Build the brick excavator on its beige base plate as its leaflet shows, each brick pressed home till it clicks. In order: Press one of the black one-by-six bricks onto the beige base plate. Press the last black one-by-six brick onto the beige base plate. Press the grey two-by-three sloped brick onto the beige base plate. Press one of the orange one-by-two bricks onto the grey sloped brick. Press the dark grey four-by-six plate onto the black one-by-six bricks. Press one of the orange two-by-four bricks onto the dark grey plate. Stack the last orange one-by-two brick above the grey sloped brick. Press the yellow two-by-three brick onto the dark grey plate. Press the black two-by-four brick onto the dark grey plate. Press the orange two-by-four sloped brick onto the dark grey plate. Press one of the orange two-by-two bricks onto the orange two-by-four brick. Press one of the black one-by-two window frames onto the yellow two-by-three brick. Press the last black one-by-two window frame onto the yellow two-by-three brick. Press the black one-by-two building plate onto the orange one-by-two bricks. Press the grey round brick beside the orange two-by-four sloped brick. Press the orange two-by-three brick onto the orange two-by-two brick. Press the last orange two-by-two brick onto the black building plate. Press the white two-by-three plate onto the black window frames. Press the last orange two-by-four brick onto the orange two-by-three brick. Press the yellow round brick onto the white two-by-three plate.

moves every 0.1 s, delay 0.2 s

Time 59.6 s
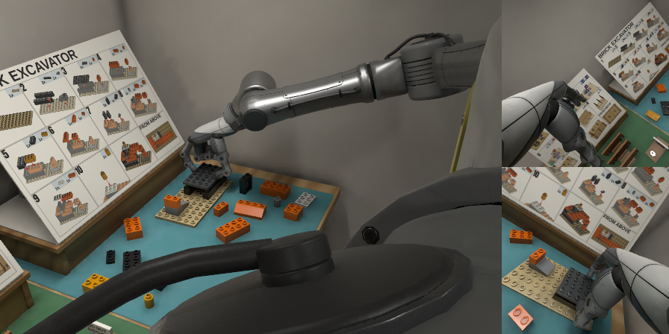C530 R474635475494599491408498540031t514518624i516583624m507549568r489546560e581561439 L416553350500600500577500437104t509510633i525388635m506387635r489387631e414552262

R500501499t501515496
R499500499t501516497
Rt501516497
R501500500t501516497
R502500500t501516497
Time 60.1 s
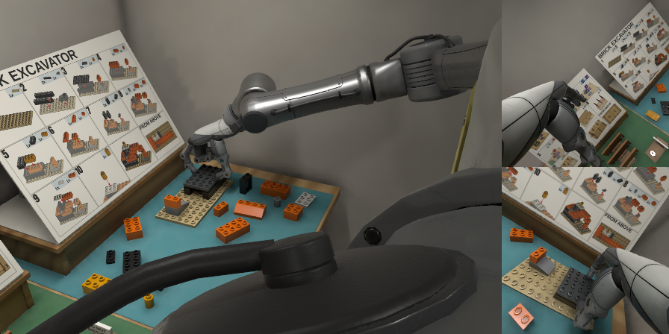C530 R474636475494599491408498540031t514518623i516582624m507549568r489546560e580562439 L416553350500600500577500437104t509510633i525388635m506387635r489387631e414552262

R503500498t501516497
R502501498t501516497
R500502498t501515497
R499504499t501515497
R500509499t501515497
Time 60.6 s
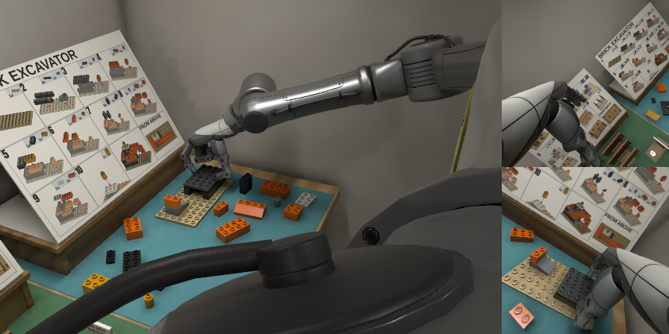C530 R474636475494599491408498540031t514518623i516583624m507549568r489546560e580562439 L416553350500600500577500437104t509510633i525388635m506387635r489387631e414552262

R500515499t501516497i502486497
R501521499499499497500t501516497
R501524499497499494500t501517498
R500523499496498491500t501517498
R501521499496498490500t501518498i501489500
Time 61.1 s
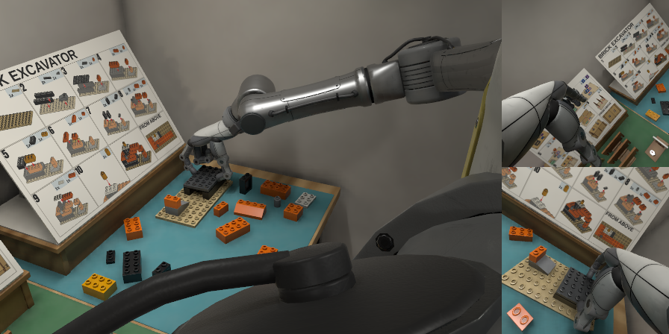C530 R474638475496599490408500540033t514515622i517581621m507549568r489546560e577563439 L416553349500600500577500437104t509510633i525388635m506387635r489387631e415552262

R503520498497498493500t501514499i500494502r500500501
Rt501511499i500499504m500500502r500500502
Rm500499504r500499503
Rt501513499i499499504r500499503
R505516497500499500500t501507500i500499503m500500501r500500501
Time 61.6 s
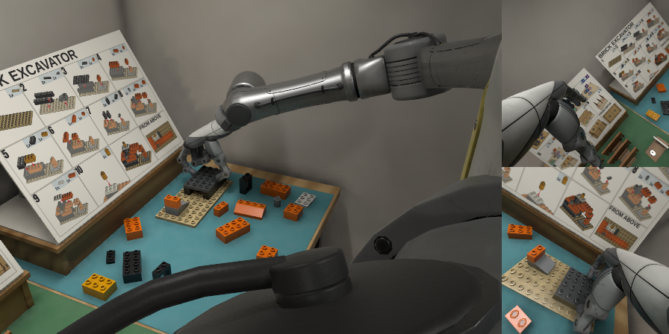C530 R473638475502599487408507539034t513513623i518578618m507548570r489546562e572561439 L416553349500600500577500437104t509510633i525388635m506387635r489387631e414552262

R506510496503500506500t500501500i500499500m500501497r500501498
R507504496503500508500t500499501i500500501
R505499497t500498502i500500501
R503495497t500499502i500499502e503496501
R502495497t500499501i500499502e499495501
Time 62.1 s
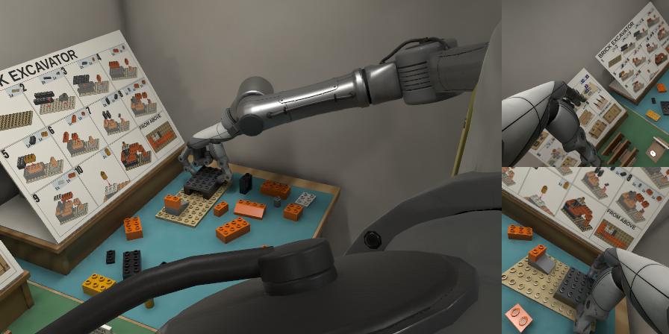C530 R474638475494599490408498540037t513512623i517580619m507549568r489546561e579563439 L415554350500600500577500437104t509510633i525388635m506387635r489387631e414552262

R502494498t499497504i500502506
R501489499i500503506
R500483499i500503505
R500478498t500500501i500503503m500499504r500498504
R501481498t500502501i499504502m500500506r500498507
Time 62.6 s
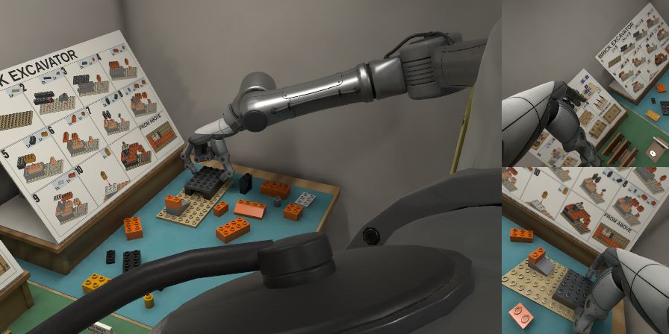C530 R474634475494599490408498540041t512508627i517583627m507549568r489546561e581560440 L416553350500600500577500437104t509510633i525388635m506387635r489387631e414552262

R501489499t500504500i499504501m500500506r500498507
Ri499503501m500500506r500499506
R500499499m500499505
Rt500501500m500499505
Rt500500501i500501501
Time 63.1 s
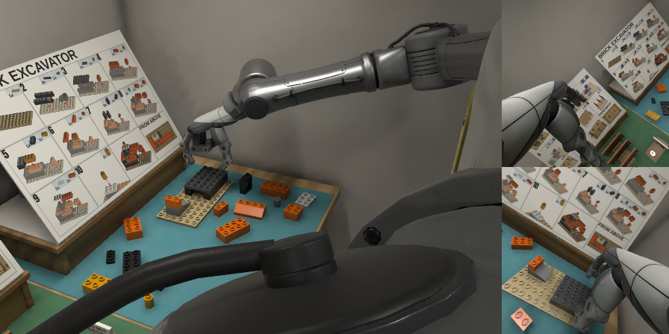C530 R474629475494599490408498540039t513512628i516588629m507548577r489543570e582557441 L416553350500600500577500437104t509510633i525388635m506387635r489387631e414552262

Rt499496503i500506504
Rt498488506i500515506
Rt496482505i500516505r500500501
Rt497483502i501513502
Ri501509499
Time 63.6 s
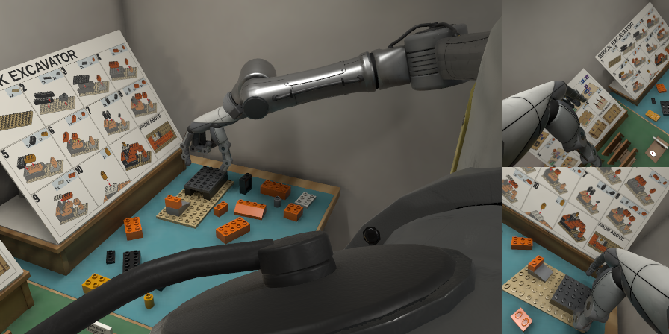C530 R474629475494599490408498540059t510500634i516603635m507547580r489543571e582557441 L416553350500600500577500437104t509510633i525388635m506387635r489387631e414552262

Rt499496499
Ri500503499
hold
R501497497501501500500t500503500i499497501
R502494495501502500500t501507501i499493501
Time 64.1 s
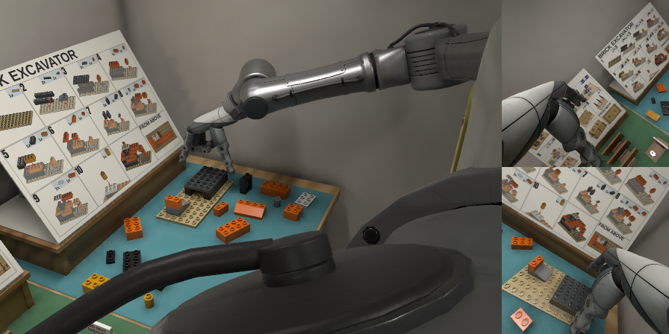C530 R474629475494599490408498540073t509490633i517612634m507547580r489543571e582557441 L416553350500600500577500437104t509510633i525388635m506387635r489387631e414552262

R505492488501505500500t502509501i500490501
R509493478502508499500t501510500i500490500
R513495468502510498500t501510500i500490500
R516497460502511498500t502509500i500490500
R517499457502512498500t501509500i500489500
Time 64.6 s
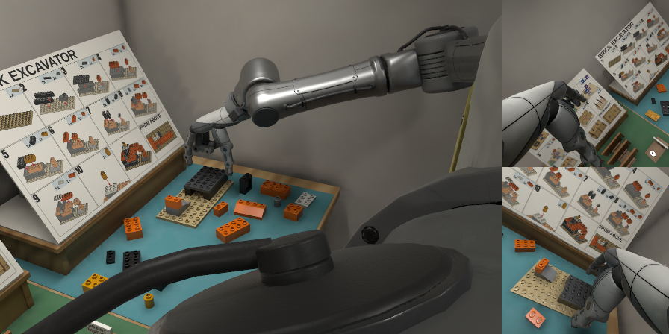C530 R478626466495600494413498550053t511503634i516598636m507547580r489543571e589559440 L416553350500600500577500437104t509510633i525388635m506387635r489387631e414552262

R517501456502512498500t502510500i500490500
R517504456502512498500t500503500i500498500e508516493
R517506455501512497500t501515498i502486498m500500498r500500498
R516508459501511497500t500499500i500498500m499500500r501500500
R513510466501510497500t500501500
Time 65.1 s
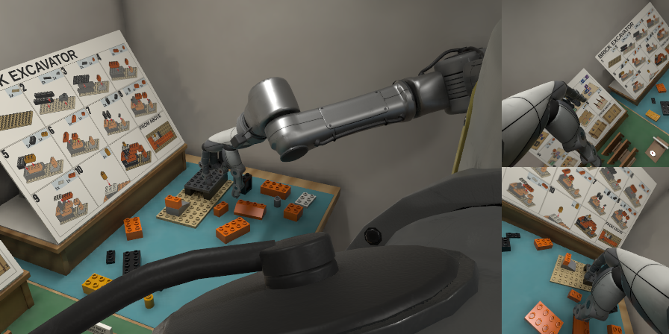C530 R487627444497600498427499568034t513515634i517585635m507547580r489543571e596568436 L416553350500600500577500437104t509510633i525388635m506387635r489387631e414552262

R510512475501508497500m500500501r500500501
R505512486501505498500
R502511494t500501500
R501507498500501499500
R501503499
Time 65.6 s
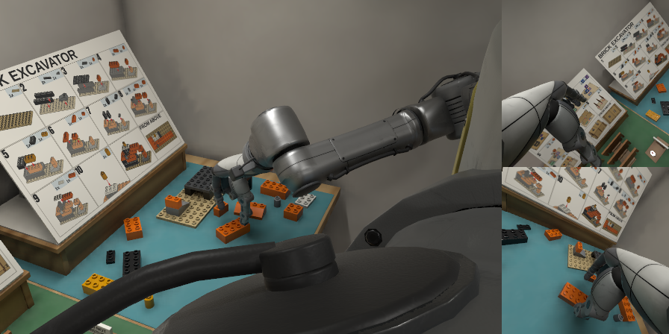C530 R491633433499600501436499576033t513517634i516584636m507547580r489543571e595577432 L415553350500600500577500437104t509510633i525388635m506387635r489387631e414552262

hold
hold
R501505499t500501500i500498500
R502511499t501504500i500494500
R502513499
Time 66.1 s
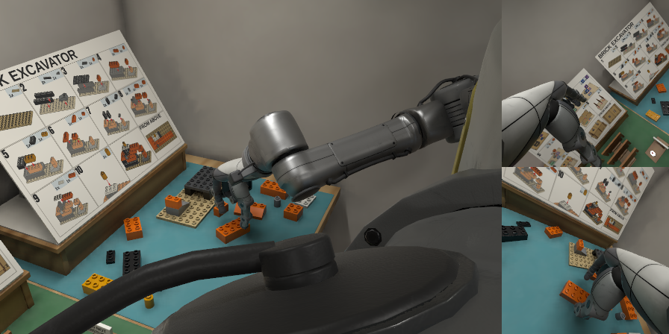C530 R491635433500600500436500577032t513517634i516584636m507547580r489543571e595578431 L416553350500600500577500437104t509510633i525388635m506387635r489387631e414552262

R501511499t501504500i500494500
R500507499t501504500i500494500
R500504499i500494500
Rt501504500i500494500
R501500499t501504500i500494499
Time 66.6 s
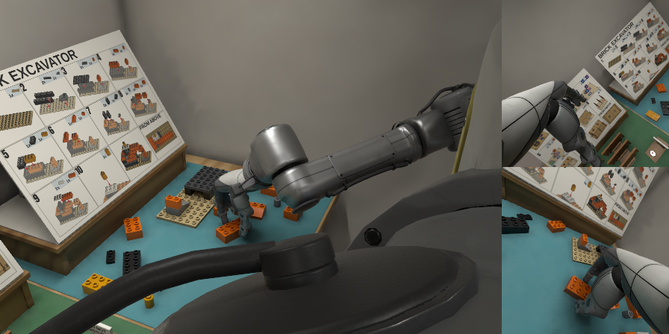C530 R491640433500600500436500577021t514523634i516575636m507547580r489543571e595580430 L415553350500600500577500437104t509510633i525388635m506387635r489387631e414552262

Ri500493499
Rt500501500i500498500
Rt501513497i502486496m500500499r500500499
Rt503527492i505474490m500500496r500500497
Rt504537486i507464483
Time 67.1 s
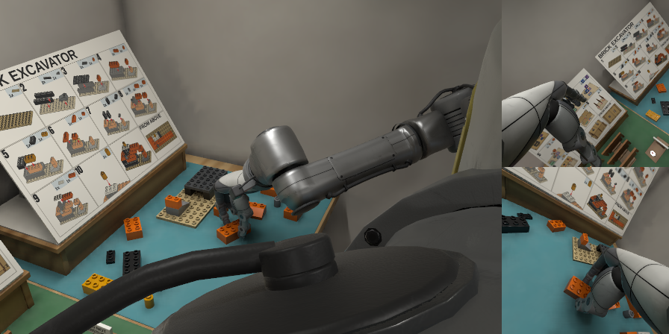C530 R491640433500600500436500577016t515526634i516570636m507547580r489543571e595580430 L415553350500600500577500437104t509510633i525388635m506387635r489387631e414552262

Rt504536486m500500497r500500497
R500498500t504537486i505465483m500500497r500500497
R500492500t504537486m500500497r500500497
R500485501500499500500t504536486m500500497r500500497e498489506
R496479507500496500500t504537486m500500497r500501497
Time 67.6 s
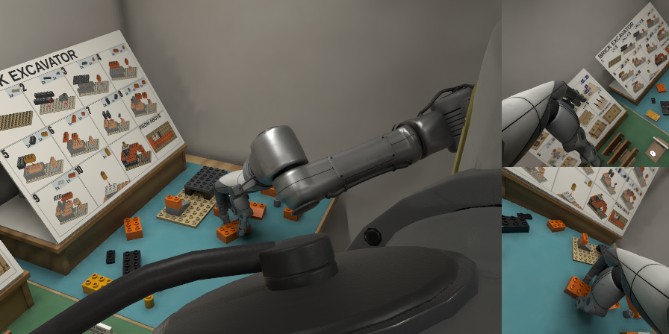C530 R491639433500600500436500577014t515528634i516568635m507547574r489544566e595580430 L415553350500600500577500437104t509510633i525388635m506387635r489387631e414552262

R490476517500492500500t504537486m500500497r500501497
R483478529499489500500t504537486m500500497r500501497
R477481541500487500500t504537485m500500497
R474486546500486501500t504537485m500501497r500501498
R473490547500486501500t504537485
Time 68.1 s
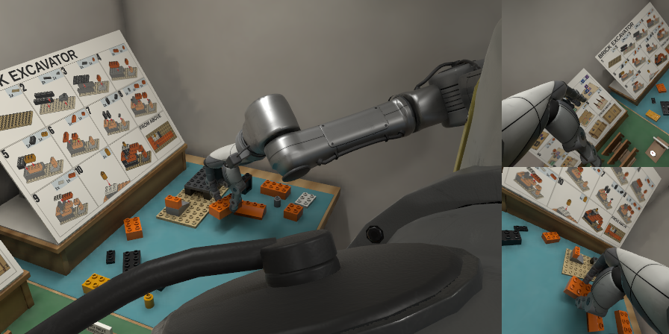C530 R484629445501600500425500566014t515528634i516568635m507547570r489545562e592569436 L416553350500600500577500437104t509510633i525388635m506387635r489387631e414552262

R473494547500486501500t504536486m500501499r500502499e472480509
R474497545500486501500t504536486
R479500538500487501500t504536486
R485503527501489501500t504536486
R492507514501494501500t504536486
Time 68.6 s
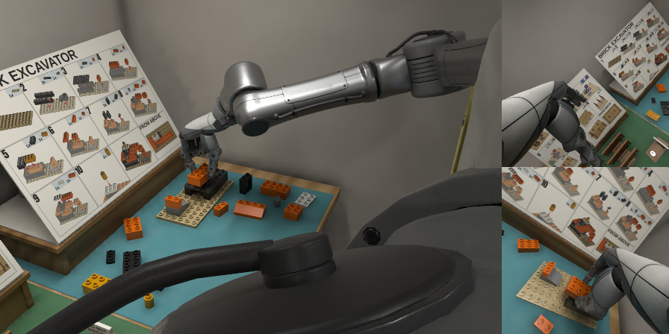C530 R471627469500600499410501544015t515528634i516569635m507548568r489547560e579559440 L415553350500600500577500437104t509510633i525388635m506387635r489387631e414552262

R498509504t504536486
R501506499t504536486
Rt504536486
Rt504536486
Rt504536486
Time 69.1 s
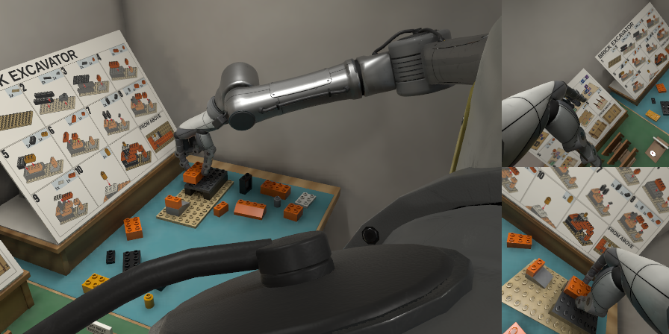C530 R468630473500600499408500539015t515528634i516569635m507548568r489547560e575559440 L416553350500600500577500437104t509510633i525388635m506387635r489387631e414552262

Rt504536486
Rt503536486
Rt503536486
Rt503536486
Rt503536486
Rt503536486
R501500499t503536486
R501502499t503536486
R501502498t503536486
R500501498t503536486
R499500499t503536486
R498500499t503537486
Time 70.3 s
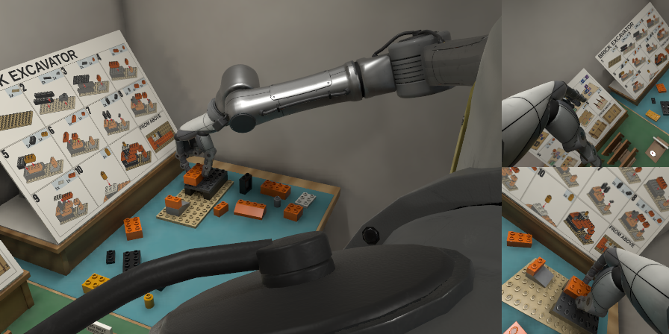C530 R469632473500600499408500539015t515528634i516569635m507548568r489547560e575560439 L415553350500600500577500437104t509510633i525388635m506387635r489387631e414552262

R500500500t503537486
R503500500t503537486
R504500499t503537485
R503500498t503536485
R500501498500500499500t503536485
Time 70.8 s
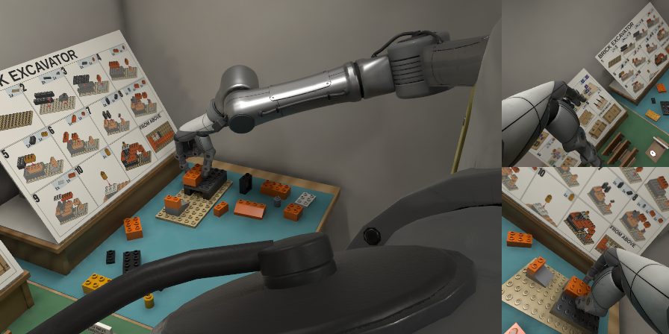C530 R468632473500600500408500539014t515528634i516569635m507548568r489547560e575560439 L415553350500600500577500437104t509510633i525388635m506387635r489387631e414552262

R499502499t503536486
R499505499t503536486
R501509499t503536486
R501513499t503537486
R501518499t503537486
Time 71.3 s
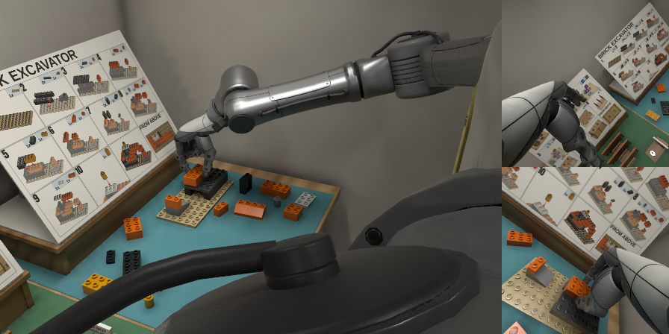C530 R468632473500600500408500539015t515527634i516568635m507548568r489547560e574560439 L416553349500600500577500437104t509510633i525388635m506387635r489387631e414552262

R501518499t504537486
Rt504537486
Rt504537486
Rt504537486
Rt503530490i505472488
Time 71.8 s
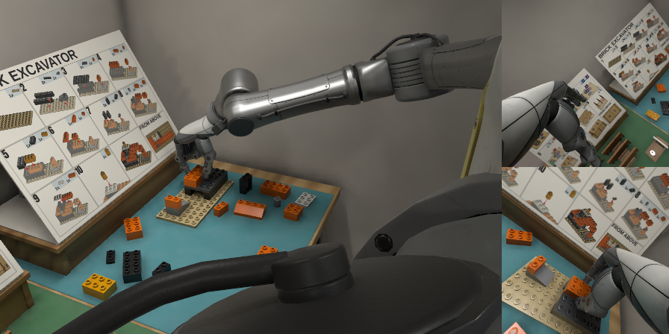C530 R468633473500600500408500540015t515527634i517567634m507548568r489547560e573561439 L416553349500600500577500437104t509510633i525388635m506387635r489387631e415552262

R502510499t501512498i502489497
R502505498t500500501i499500500
R502502498t500499500i499501500
R502498498
R502492498t500500499i500501500
R501485499500499501500t500498500i500502500
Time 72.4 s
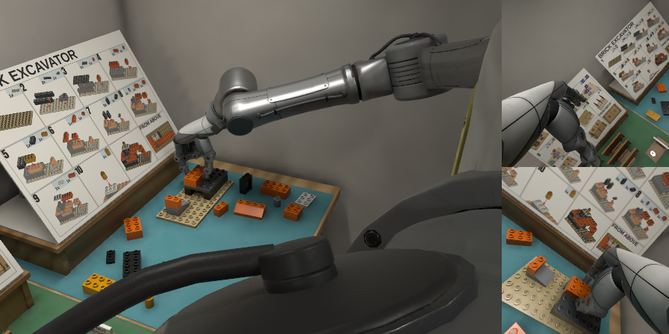C530 R468633473501600499408501539019t514524634i516570635m507548568r489547560e574561439 L415554350500600500577500437104t509510633i525388635m506387635r489387631e414552262

R501483498500496501500t499495500i500506500m500500502r500499503
R502486497500492500500t499493500i500511500m500498507r500499505
R504491494500487500500t499494500i500512500m500498508r500499506e499486504
R506494492500483500500m500499508r500499506e500485504
R508496489500482500500m500500506r500499505e501488503
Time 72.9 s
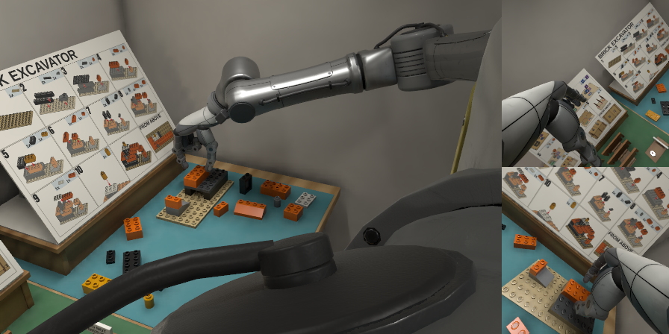C530 R469627472500600500404501528029t513518634i516581635m507547574r489546565e576555441 L416553350500600500577500437104t509510633i525388635m506387635r489387631e414552262

R509497488500481500500r500498504e501491502
R509497487500481500500e500493502
R509498486500481500500
R509499486499481500500r500500501
R510499487499481500500
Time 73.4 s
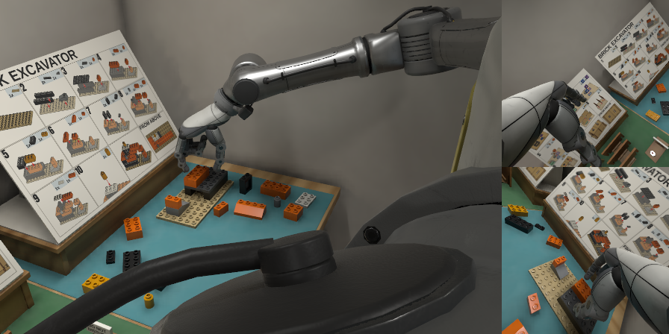C530 R473626466500600501400500494033t513516634i516584635m507547580r489543571e579550443 L416553350500600500577500437104t509510633i525388635m506387635r489387631e414552262

R510500486499481500500
R510501486500481499500
R509501486500481499500
R509501486499480499500
R509502486499480500500
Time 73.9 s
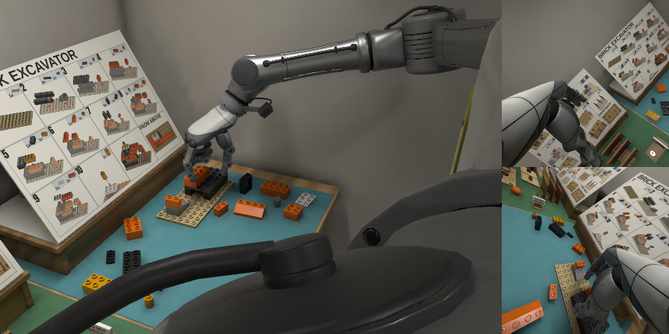C530 R478627459500600501408500460033t513516634i516584635m507547580r489544571e579551442 L416553350500600500577500437104t509510633i525388635m506387635r489387631e414552262

R509503487499481500500
R509505488500481499500
R508506488500481499500e487504497
R506506491500484500500
R504506494499487500500
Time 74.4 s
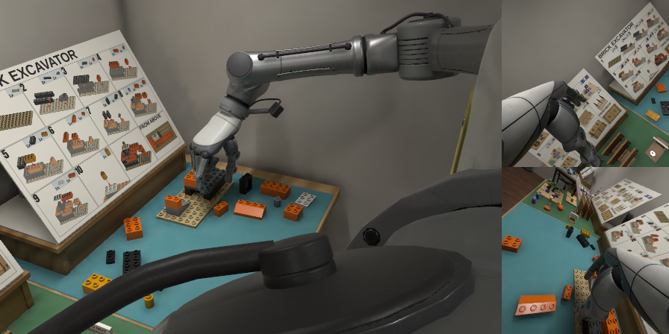C530 R483629453500600501428500430033t513516634i516584635m507547580r489544571e576554442 L416553350500600500577500437104t509510633i525388635m506387635r489387631e414552262

R503508496499490499500
R502508497500494499500
R500506498
R501503499
R501501499
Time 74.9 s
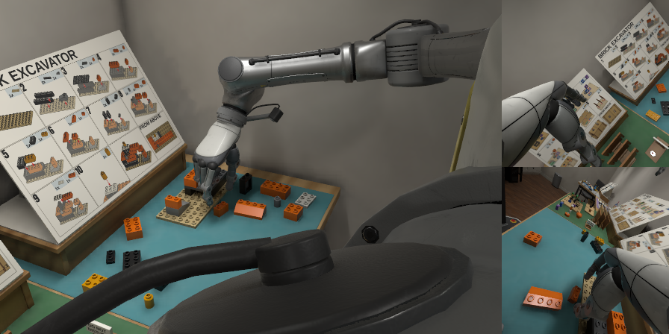C530 R484633451500600500440500420033t513516634i516584635m507547580r489544571e572556440 L415553350500600500577500437104t509510633i525388635m506387635r489387631e414552262

hold
hold
hold
R501505499t500502500i500497500
R501510498t501504500i500496500
R501512498
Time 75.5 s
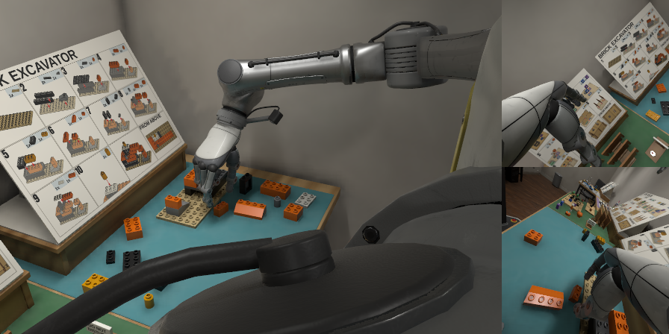C530 R484634452500600500440500420033t513516634i516584635m507547580r489544571e572557440 L415553350500600500577500437104t509510633i525388635m506387635r489387631e414552262

R500510499t501503500i500496500
R500507499t501503500
R501504499i500497501
R501502499t501503501i500497501
Rt501503500i500496500
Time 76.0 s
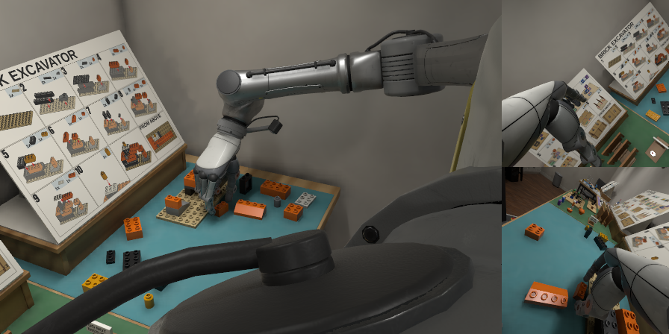C530 R484640451500600500440500420025t514521634i516578635m507547580r489544571e571560439 L415553350500600500577500437104t509510633i525388635m506387635r489387631e414552262

Rt501504501i500494500
Rt501504500i500494500
Rt501504500i500495500
Rt501505500
Rt501508499i501491498r500500499
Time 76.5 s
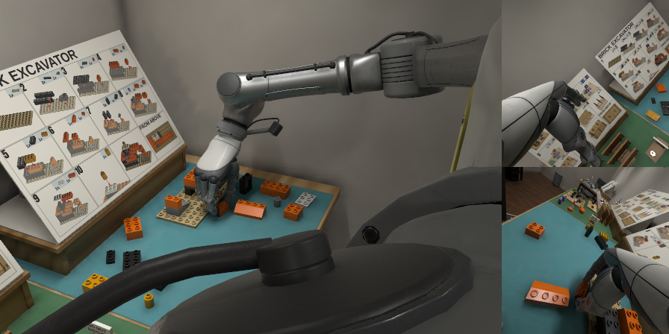C530 R484641451500600500440500420017t515526634i516572636m507547580r489544571e571561439 L415553350500600500577500437104t509510633i525388635m506387635r489387631e414552262

Rt502522493i503478492m500500497r500500497
Rt504534487i506465485
Rt504537485i507464483m500500496r500500497
Rt504537485i507463483m500500497r500500497
Rt504537485m500500497r500500497
Rt504537485m500500497r500500497
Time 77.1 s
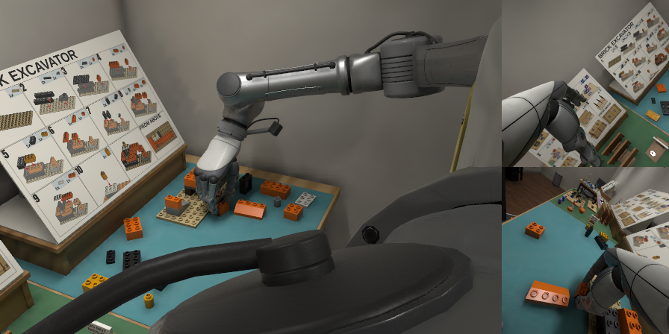C530 R484641451500600500440500420013t515529634i516570635m507547576r489544568e571561439 L415553350500600500577500437104t509510633i525388635m506387635r489387631e414552262

Rt504537485m500500497r500501497
Rt504536485m500500497r500501497
R500497499t504536485m500500497r500501497
R500492499t504536485m500500497
R500487499500501500500t504536485m500501498r500501498
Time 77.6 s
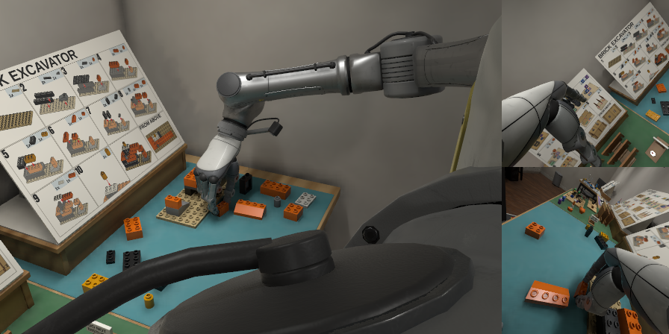C530 R484641451500600500440500420013t515529634i517570635m507547571r489545563e571560439 L415553350500600500577500437104t509510633i525388635m506387635r489387631e414552262

R500483499500505500500t504536485
R498481498500509500500t504536485m499501499r500501499e508489504
R495482498500513501500t504536485e508488505
R492482498500516501500t504536485m500501499
R490485497500517500500t504536485
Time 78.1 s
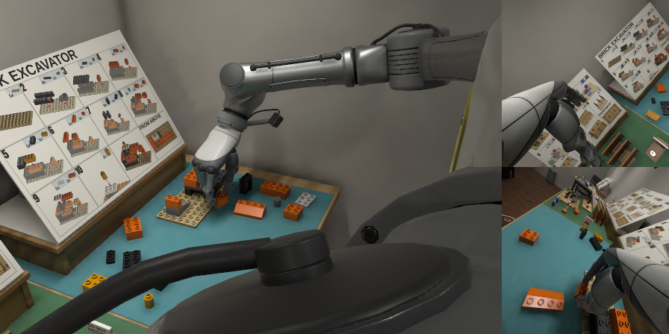C530 R482632451500600500430500428013t515529634i517570635m507548568r489546560e575555441 L416553350500600500577500437104t509510633i525388635m506387635r489387631e414552262

R488487498500517500500t503536485
R488489498500517500500t503536485
R488491497501517501500t503536485
R488493497501518501500t503536485
R488494497500518501500t503536485
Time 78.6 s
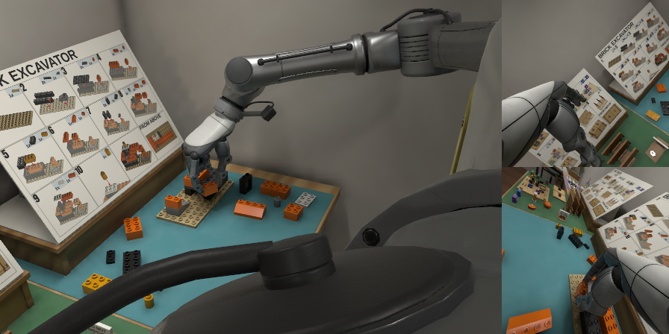C530 R477626451501600500413501451014t515529634i517570635m507549568r489546560e578551442 L415553350500600500577500437104t509510633i525388635m506387635r489387631e414552262

R487494498500517501500t503536485
R487495497501517500500t503536485
R487496497501517500500t503536485
R488497497500517501500t503536485e494506498
R488498498500517501500t503536485e493509497
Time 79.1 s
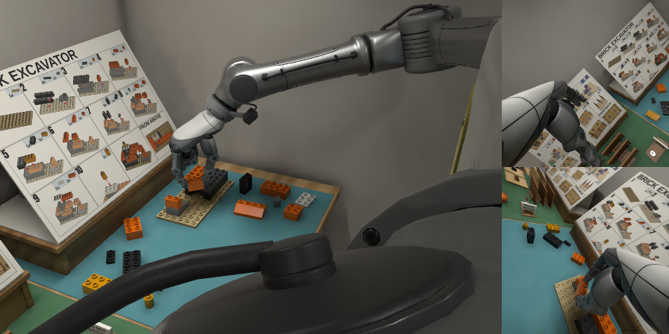C530 R470624450501600500402501482014t515529634i517570635m507549568r489546560e577550442 L415553350500600500577500437104t509510633i525388635m506387635r489387631e414552262

R487499497501517501500t503536485e491512496
R488500497501518501500t503536485
R489500497501518500500t503536485
R490501497500517500500t503536485
R491502498501517500500t503536485
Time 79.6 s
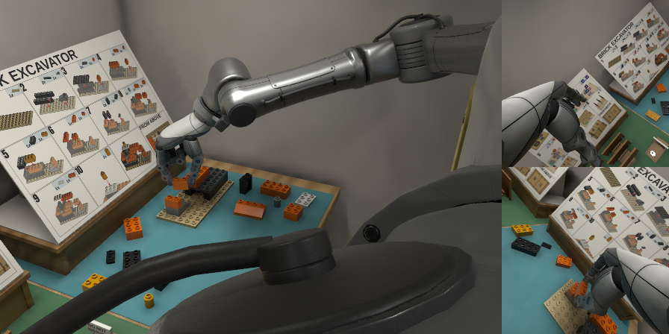C530 R463623449500600500401500514014t515529634i517570635m507549568r489546560e574556441 L415553350500600500577500437104t509510633i525388635m506387635r489387631e414552262

R494503499501515500500t503536485
R496503499501511500500t503536485
R499506499501506500500t503536485
R500508498t503536485
R501506499t503536485
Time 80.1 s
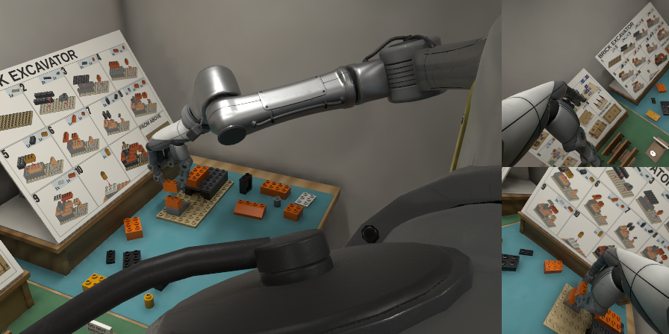C530 R459625449500600500408500539014t515529634i517570635m507549568r489546560e571563438 L415553350500600500577500437104t509510633i525388635m506387635r489387631e414551262

Rt503536485
Rt503536485
Rt503536485
Rt503536485
Rt503536485
Rt503536485
Rt503536485
Rt503536485
Rt503536485
R502499500500501502500t503536485
R502500500500501503500t503536485
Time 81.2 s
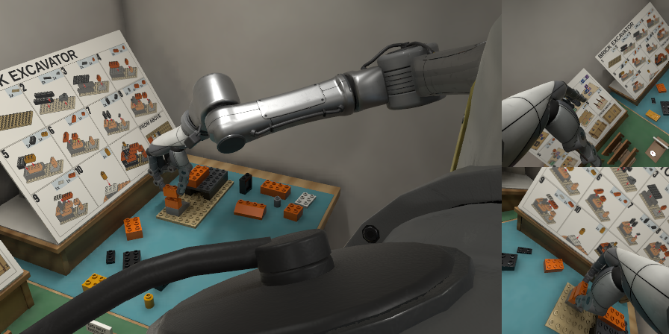C530 R459627449500600501408500539014t515529634i517570635m507549568r489546560e570564437 L415553350500600500577500437104t509510633i525388635m506387635r489387631e414552262

R502501499500501502500t503536485
R501501499t503536485
R501501499t503536485
R501501499t503536485
R500501499t503536485
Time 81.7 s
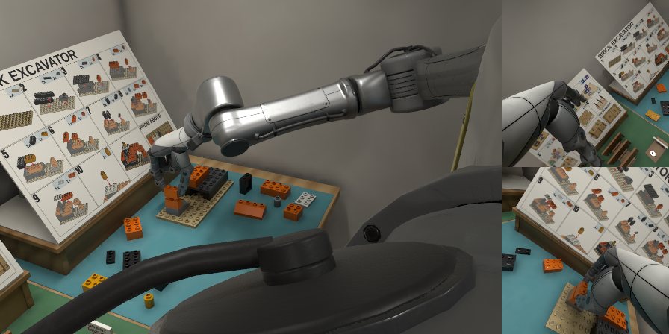C530 R459628449498600501409497541014t515529634i517570635m507549568r489546560e572566437 L415553350500600500577500437104t509510633i525388635m506387635r489387631e414552262

Rt503536485
Rt503536485
R502499500t503536485
R502499499t503536485
Rt503536485
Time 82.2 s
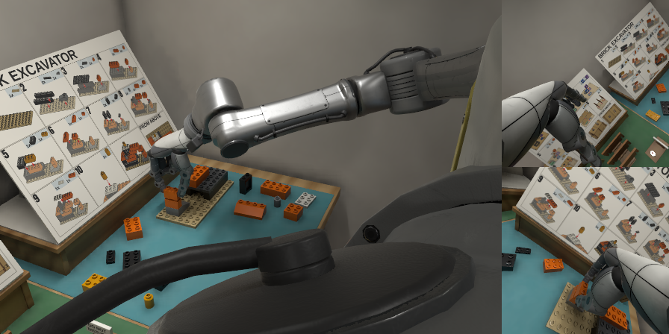C530 R459629449498600501409497541014t515529634i517570635m507549568r489546560e572566437 L415553350500600500577500437104t509510633i525388635m506387635r489387631e414552262

R500500499t503536485
R500501499t503536485
R500503499t503536485
R501504499t502536486
R501506499t502536486
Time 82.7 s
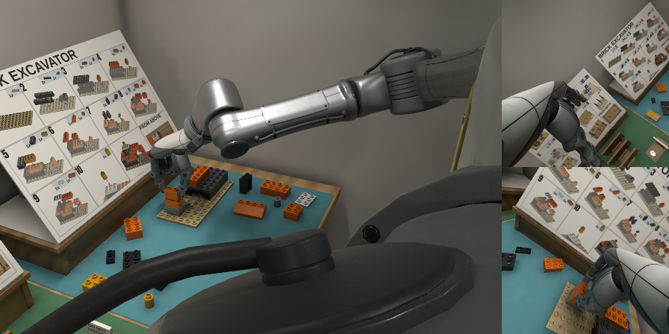C530 R459629449498600501409497541013t515530634i517569635m507549568r489546560e572567437 L416553350500600500577500437104t509510633i525388635m506387635r489387631e414551262

R501507499t502536485
R501507499t502537485
Rt502537485
Rt503537485
Rt503537485
